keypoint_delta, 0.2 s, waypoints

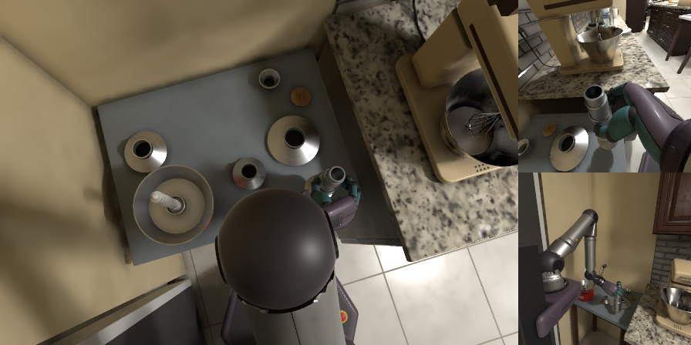R 160 813 124, -1 72 69, 100 0 2, 38, tips 15 18 124, 23 71 125, 6 71 125, -10 41 57, -22 41 51. Base. Camera 1803, 0 98 17, 100 0 0

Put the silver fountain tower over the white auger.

R479475500510499498481499500t502524494i499487497m500489496r500501500l500500500 B500500500
